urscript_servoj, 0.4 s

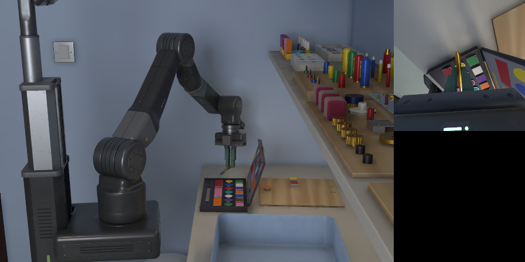R joints -55 54 70 -4 65 -2, 443 416 77, -3 -16 -99, 86 -50 5, 9. Torso joints 425. Base. Camera 182 -1568 731, 7 97 -25, 100 -7 -2
servoj([-0.9679, 0.9446, 1.2218, -0.0729, 1.1292, -0.0366])
rq_move(235)
set_torso([0.425])
set_base([0.000, 0.000, 0.0000])

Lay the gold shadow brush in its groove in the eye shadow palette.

servoj([-1.0032, 0.8018, 1.5764, -0.0823, 0.9120, -0.2682])
rq_move(255)
set_base([0.000, 0.000, 0.0001])
